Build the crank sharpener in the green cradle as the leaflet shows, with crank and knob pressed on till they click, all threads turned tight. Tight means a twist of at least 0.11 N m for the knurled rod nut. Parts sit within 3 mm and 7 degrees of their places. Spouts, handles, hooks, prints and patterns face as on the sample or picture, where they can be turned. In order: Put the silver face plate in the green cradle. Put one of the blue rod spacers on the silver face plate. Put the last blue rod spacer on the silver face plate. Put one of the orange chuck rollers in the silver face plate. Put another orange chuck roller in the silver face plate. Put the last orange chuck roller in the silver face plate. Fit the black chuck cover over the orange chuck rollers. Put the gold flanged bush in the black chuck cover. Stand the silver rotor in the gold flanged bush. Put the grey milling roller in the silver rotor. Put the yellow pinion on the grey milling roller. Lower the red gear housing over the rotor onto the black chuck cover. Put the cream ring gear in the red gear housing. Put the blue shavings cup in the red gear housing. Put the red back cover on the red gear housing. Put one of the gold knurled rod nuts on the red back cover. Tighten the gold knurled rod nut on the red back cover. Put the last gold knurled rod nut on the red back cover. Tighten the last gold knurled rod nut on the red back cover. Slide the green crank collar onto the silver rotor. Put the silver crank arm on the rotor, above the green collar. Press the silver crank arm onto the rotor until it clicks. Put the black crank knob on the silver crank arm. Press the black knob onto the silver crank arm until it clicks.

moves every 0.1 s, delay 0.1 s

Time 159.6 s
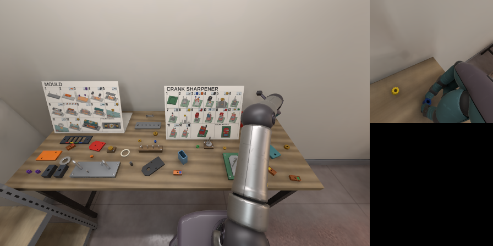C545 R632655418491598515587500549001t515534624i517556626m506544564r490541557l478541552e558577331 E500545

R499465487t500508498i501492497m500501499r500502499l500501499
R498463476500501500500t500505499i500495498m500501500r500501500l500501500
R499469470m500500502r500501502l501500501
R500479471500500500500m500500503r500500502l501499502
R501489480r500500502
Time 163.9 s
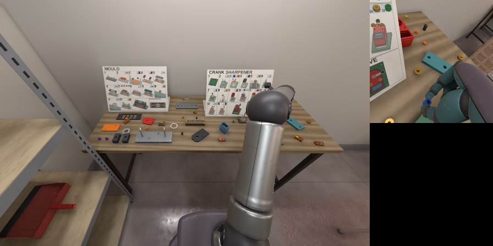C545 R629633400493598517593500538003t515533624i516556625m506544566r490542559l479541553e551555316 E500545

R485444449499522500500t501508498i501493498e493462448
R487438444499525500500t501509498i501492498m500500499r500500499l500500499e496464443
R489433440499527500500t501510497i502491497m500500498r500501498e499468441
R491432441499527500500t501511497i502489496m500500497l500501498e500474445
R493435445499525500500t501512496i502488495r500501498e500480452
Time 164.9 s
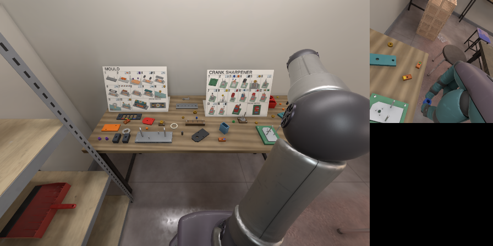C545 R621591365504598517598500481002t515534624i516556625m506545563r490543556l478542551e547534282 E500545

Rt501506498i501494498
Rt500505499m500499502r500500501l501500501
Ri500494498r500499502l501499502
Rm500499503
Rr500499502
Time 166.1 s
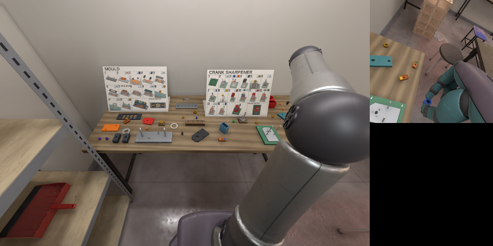C545 R621590364504598517598500479002t515533625i516557625m507544566r490541559l478541553e547534281 E500545

R496538511500509500500
R495550519500510500500
R494558526500509500500
R495562529500509500500
R496561526500507500500
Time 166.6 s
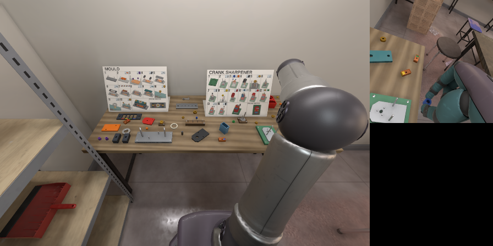C545 R620604369505598517595500469002t515533625i516557625m507544566r490541559l478541553e549537289 E500545

R498557521500506500500
R498548513500504500500
R499538507
R499524502
hold
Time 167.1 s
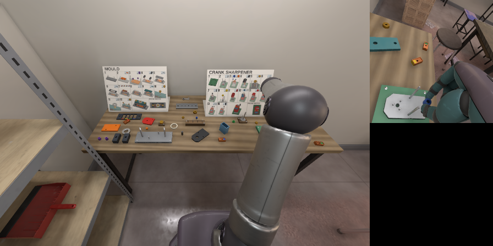C545 R619625377507599516592500462002t515533625i516557625m507544566r490541559l478541553e552544302 E500545

hold
R500500499
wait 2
R500500500
R499501502501501500500
R499502502
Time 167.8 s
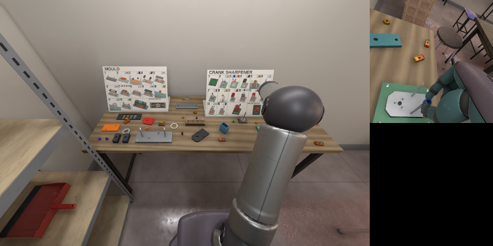C545 R619628377507599516592500461002t515533625i516557625m507544566r490541559l478541553e552545303 E500545

hold
R500502500
R500503500
R500504499e503502500
R500505499e503502500
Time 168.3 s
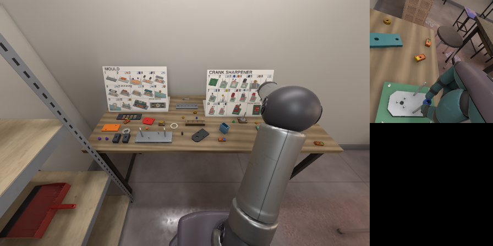C545 R619629378507598516592500461002t515533625i516557625m507544566r490541559l478541553e552546304 E500545

R500504499e503501500
hold
R499501500
hold
hold
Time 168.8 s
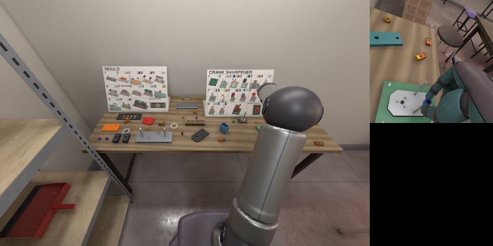C545 R619631378507598516592500461002t515533625i516557625m507544566r490541559l478541553e553546304 E500545

hold
R500508499
R500516499
R500524499
R500527499
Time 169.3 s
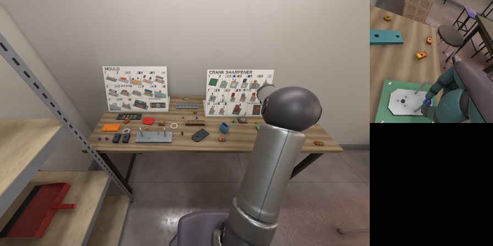C545 R619634378507598516592500461002t515533625i516557625m507544566r490541559l478541553e553546305 E500545

R500528499
R500528499
R500527499
R500525499
R500521499
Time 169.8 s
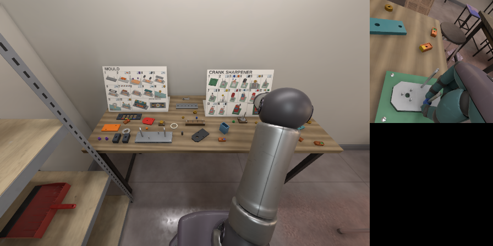C545 R619644378507598516592500461002t515533625i516557626m507544566r490541559l478541553e554549309 E500545

R500516499
R499509499
hold
hold
R500500499t502506498m500500501l500500501
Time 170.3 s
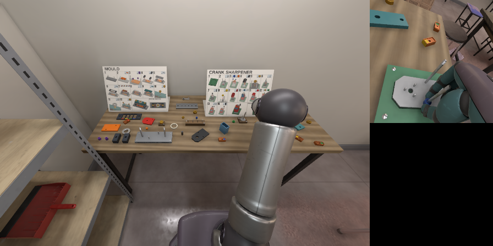C545 R618650378507598516592500461002t515533625i516557626m507544566r490541559l478541553e554552311 E500545

hold
hold
Rt500503499i500497499
Rt499500500i500499500m500500499l500500499
Rt500498500i500502500
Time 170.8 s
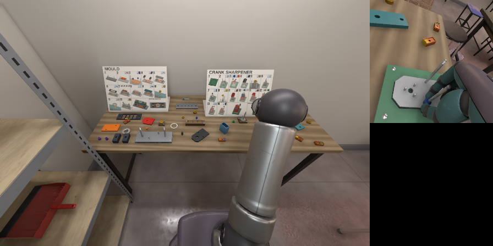C545 R618650378507598516592500461003t516533624i516557626m507544567r490541559l478541554e554552312 E500545

Rt500496500i500504500
Rt500496500
Rt500498500i499505500m500500501r500500501l500500501
Rt500501500i499503500m500500502r500499503l501499503
Rm500501504r500499505l501499504
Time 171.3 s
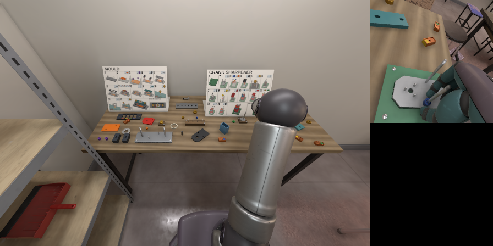C545 R618650378507598516592500461009t515529624i516562626m507544567r490541560l478540554e554552312 E500545

Rr500499505l501499504
Rm500500502r500500502l500500503
Rm499500502r500500502l500500502
hold
R500492499m500500502l500500501
R500481499m500500502
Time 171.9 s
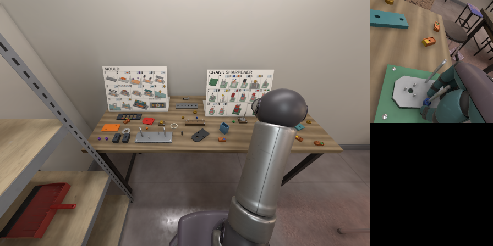C545 R618650378507598516592500461009t515530624i515563626m506545571r490540566l479539559e554552312 E500545

R500467500e500490486
R500458500m500499501e499487483
R500452499m500499501e498486481
R500450498500499499500e497486481
R497450497500494499500m500500501
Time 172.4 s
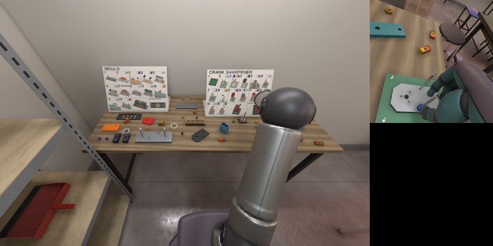C545 R618639378507598517592500461008t515530624i515563626m506544573r490540566l478539559e553548307 E500545

R491453493500487500500
R483458488500481500500
R475465483500477500500
R468472480500475500500
R464480478500474500500
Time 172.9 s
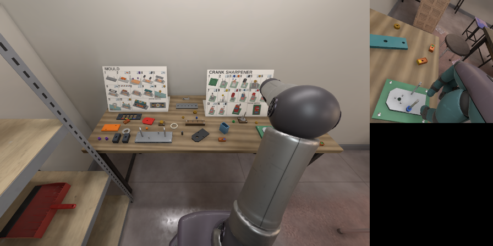C545 R614621375505598518597500477008t515530624i515563626m506544574r490540566l478539559e550540294 E500545

R461485477500473500500
R458490478500473500500
R456493479500474500500
R455496481500474500500
R455498483500474501500
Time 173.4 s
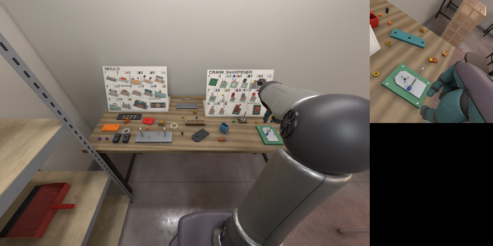C545 R599615368498598518599499512008t515530624i515563626m506544574r490540566l478539559e543532275 E500545

R455499485500474501500
R455500488500474501500
R455501490500474500500
R456502493500474500500
R456503496500474500500
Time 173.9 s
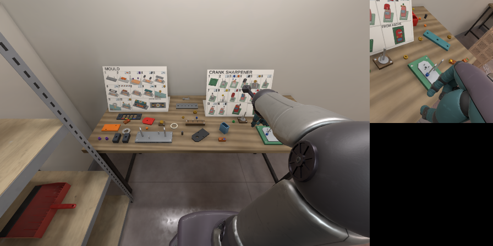C545 R581615362492598516589500546008t515530624i515563626m506544574r490540566l478539559e537530261 E500545

R457503499500474500500
R457503502500474500500
R459503505500474501500
R460504508500474501500
R461505511500473501500
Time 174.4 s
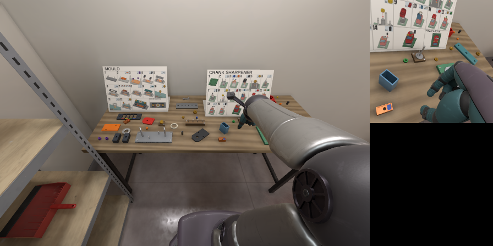C545 R564616362487598512568500574008t515530624i515563626m506544574r490540566l478539559e534530255 E500545

R462505514501473500500
R463505517501473500500
R464505520501474500500
R466505523500474500500
R467505526500474500500
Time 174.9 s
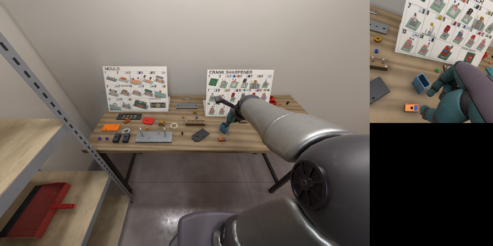C545 R549618368484598507537500593008t515530624i515563626m506544574r490540566l478539559e536530259 E500545

R468506529500473500500
R470506531500473500500
R472507534501474501500
R474507537501474501500
R475509540501474501500
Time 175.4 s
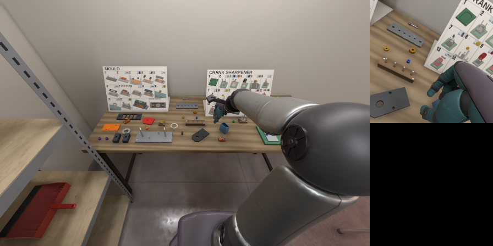C545 R536621379483598500503500600008t515530624i515563626m506544574r490540566l478539559e540531272 E500545

R477510542501474500500
R479511544501474500500
R481513546500474500500
R483515547500474500500e525535560
R485519547500474500500e523541562
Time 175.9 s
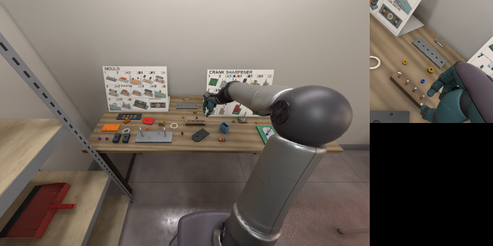C545 R527625396483598494468500595008t515530624i515563626m506544574r490540566l478539559e549539293 E500545

R488523546501474501500
R491528545501474501500
R493535540501475501500
R495542534501476500500
R497544524501479500500
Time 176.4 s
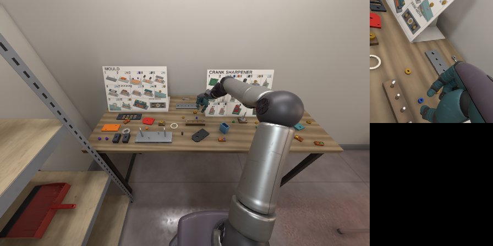C545 R522634414486598489437500577008t515530624i515563626m506544574r490540566l478539559e557557316 E500545

R498540515501484500500
R499530507500490500500
hold
R501507500
hold
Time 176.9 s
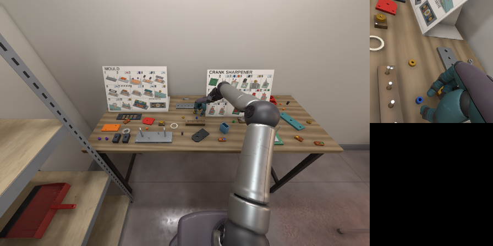C545 R522648420489598486422500562008t515530624i515563626m506544574r490540566l478539559e558573328 E500545

hold
hold
R495506497t500497500i500502500
R491512496
R491516496t500498500i500502500
R494515497
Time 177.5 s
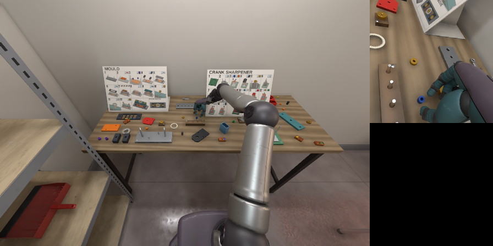C545 R521651420489598486422500562011t515528624i515564626m506544574r490540566l478539559e558573329 E500545

R498511498
R499506499
hold
R500500499
hold
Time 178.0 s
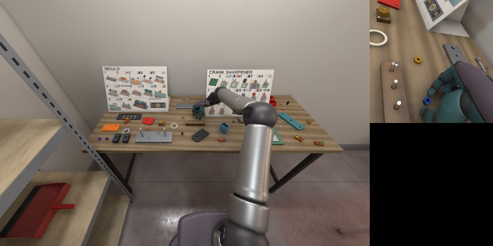C545 R519655420489598486422500562012t515528624i515565626m506544574r490540566l478539559e558574330 E500545

hold
Rt500505500i500495500
hold
Rt500505500i501494500
Rt500505500i501493500
Ri501494500
Ri500495500
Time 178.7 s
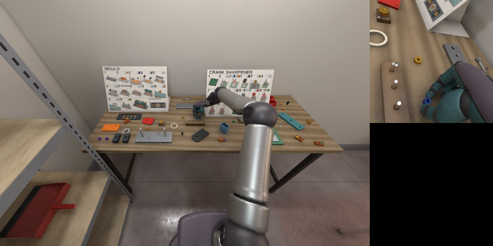C545 R519655420489598486422500562003t515533625i516559626m506544574r490540566l478539559e558574330 E500545

Rt500504499i501494498m500500499
Rt501508497i502490496m500500497r500500498l501500498
Rt501512496i502488495r500500497
Rm500500497l501500497
Rt501512496i502488496m500500497r500500497
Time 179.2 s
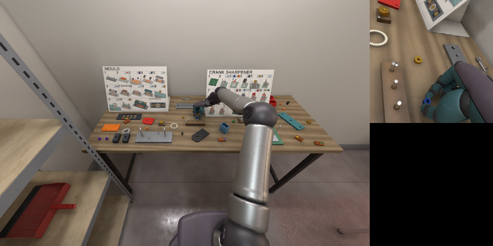C545 R519655419489598486422500562002t515534624i516556626m506544572r490540564l479539558e558574330 E500545

Rm500500497r500500497l500500498
Rm500500497r500500497l500500498
hold
Rm500500497r500500497l500501498
hold
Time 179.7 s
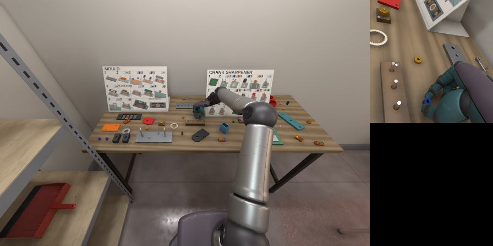C545 R519655420489598486422500562001t514534624i517556626m506544567r491540560l479540555e558574330 E500545

R500498499t503512497m500500497r500501497l500501498
R501488499
R503475497501502500500t503510497i501490496m500501497r499501499l500501498
R514462491501507500500t503507498i500494498m500501499r499502499
R526457482500513500500t502506498i500495498m500500501r499502500l500500501
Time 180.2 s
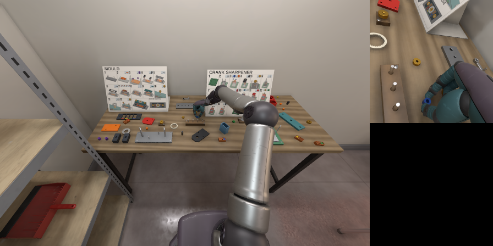C545 R520651419489598487422500563002t515534624i517556626m506545563r490541557l478541552e558573329 E500545

R541461474500517500500m500499502r500501501
R552470468500519500500m500499502r500500502
R559479466500519500500t501506499m500500502
R563485465500518500500
R565488466500517500500
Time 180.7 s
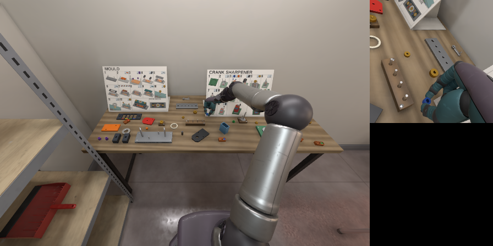C545 R536638409486599490438500579002t516534624i516557626m506544566r490542558l478541553e563557314 E500545

R566490467500517500500
R566490469499517500500
R567490470499516500500
R567490472499516500500
R568489473500516500500
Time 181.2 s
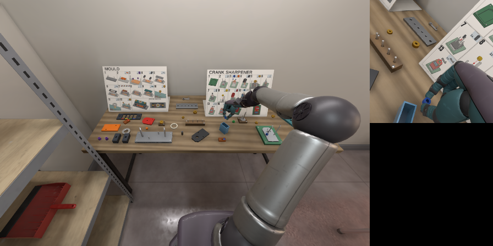C545 R562634397484598493458500591002t516534625i516557626m506544566r490542558l478541553e569549299 E500545

R568488474500516500500
R568487475500515500500
R568487476500515500500
R568486478500516500500
R569486479500516500500
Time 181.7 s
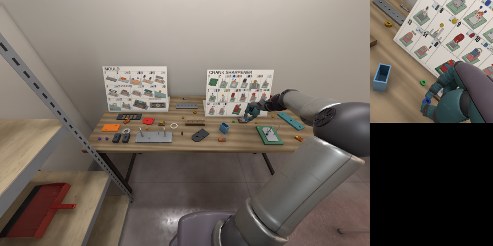C545 R588630387483598496478500598002t516534625i516557626m506544566r490542558l478541553e572545290 E500545

R569485481500517500500
R569486482500517500500
R569487483500518500500
R565492485500518500500
R558498488500518499500
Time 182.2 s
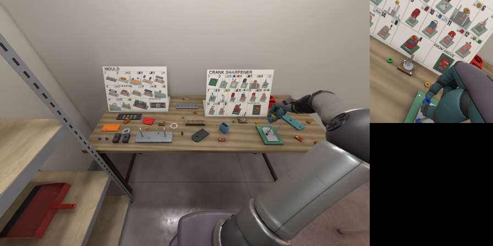C545 R615625380482598501501500600002t516534625i516557626m506544566r490542558l478541553e577546286 E500545

R542507491500516499500
R525513495500512499500
R511513497500507500500
hold
hold
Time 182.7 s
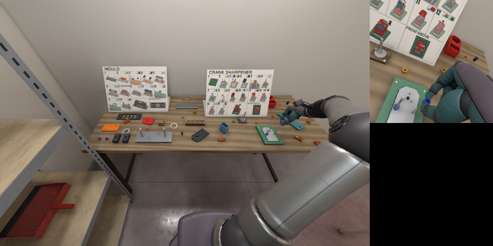C545 R629628378482598503519500598002t516534625i516557626m506544566r490542558l478541553e580549286 E500545

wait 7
R499499500
R499500500
hold
hold
R499501500
R499503500
R499504499
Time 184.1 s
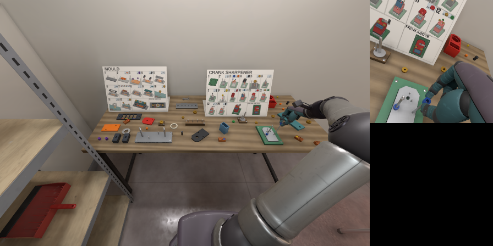C545 R629629378483598504519500598002t516534625i516557626m506544566r490542558l478541553e580549287 E500545

R499505499
R500504499
hold
hold
hold
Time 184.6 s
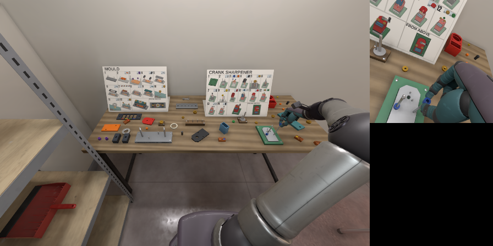C545 R629631378482598504519500598002t516534625i516557626m506544566r490542558l478541553e581549287 E500545

R499499499
hold
hold
R499508499
R499516499
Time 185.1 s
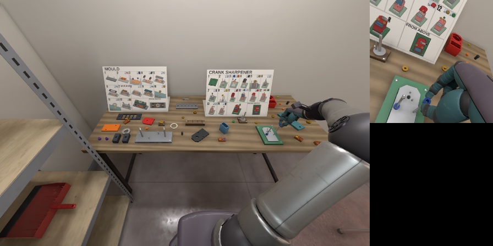C545 R629631378482598504519500598002t516534625i516557626m506544566r490542558l478541553e581549287 E500545

R499524499
R499526499
R499527499
R499528499
R500527499
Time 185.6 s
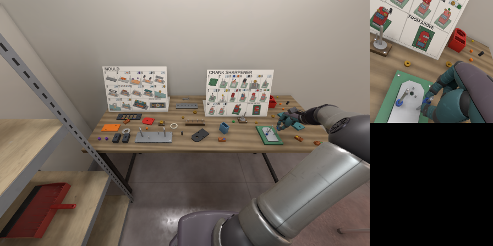C545 R629639378482598504519500598002t516534625i516557626m506544566r490542558l478541553e584552288 E500545

R500525499
R499521499
R499515499
R499509499
hold
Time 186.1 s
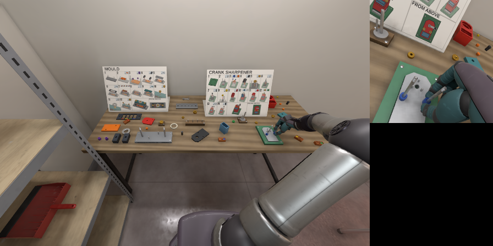C545 R629648378482598504519500598002t516534625i516557626m506544566r490542558l478541553e587555289 E500545

hold
hold
hold
Rt501503499i500497499
Rt500501500i500499500
Rt500498500i500502500
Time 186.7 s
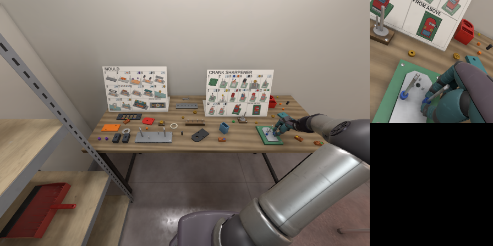C545 R629650378482598504519500598002t516534625i516558626m506544566r490542558l478541553e588556289 E500545

Rt500496500i500504500
Rt500496500i500504500
Ri499504500m500500501r500500501l500500501
Rt499500500m500500502r500500502l501498503
Rm500501503r500501503
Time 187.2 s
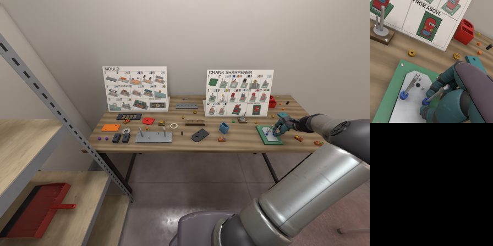C545 R629650378482598504519500598009t516529625i516562626m506545567r490542559l478541553e588556289 E500545

Rm500500502r500501503l500500502
Rm500500502r500500502l500500502
Rm500500502r500500502
Rm500500502l500500502
R499493499m500500502r500499502
R499483499r500499501l500500502
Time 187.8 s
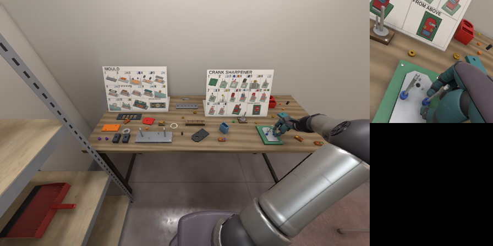C545 R629650378482598504519500598009t515530625i515564626m507545571r490543563l478539557e588556289 E500545

R499470499m500500502r500499501
R499461499r500499501
R499456499
R499454499m500499501r500499501l501500500
R500454499r500499501
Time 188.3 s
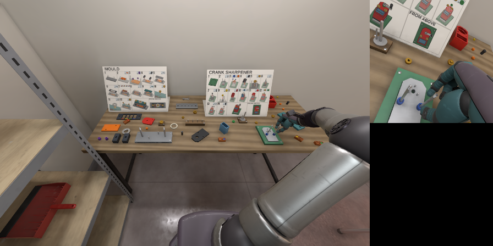C545 R629639378483598504519500598009t515530625i515564626m507545573r490541565l478539559e584552288 E500545

R500453500
R500456500
R499462499
R499472498
R499483498
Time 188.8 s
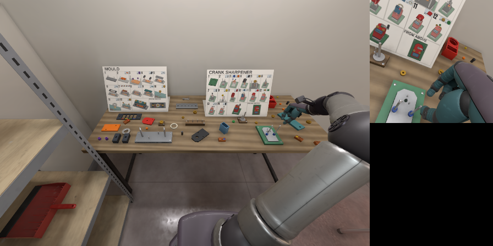C545 R629622378483598504519500598009t515530625i515564626m507544574r490540566l479539559e579548286 E500545

R499492499
hold
hold
hold
B504499500
B513497500
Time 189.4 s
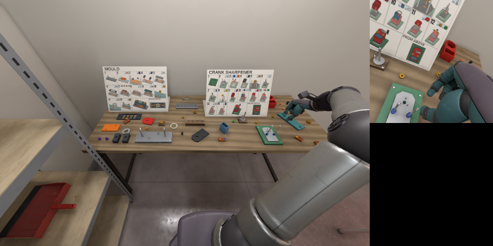C545 R629618378483598504519500598009t515530625i515564626m507544574r490540566l479539559e578547286 E500545

B527493500
B541490500
B552487500
B559486500
B562485500
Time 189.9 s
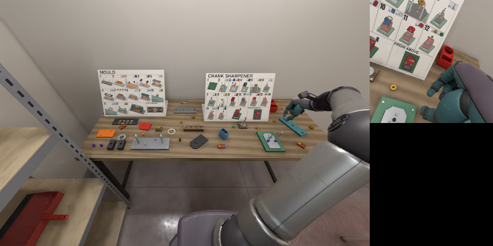C545 R629618378483598504519500598009t515530625i515564626m507544574r490540566l479539559e578547286 E500545

B561486500
B556487501
B547489501
B535491500
B522495499
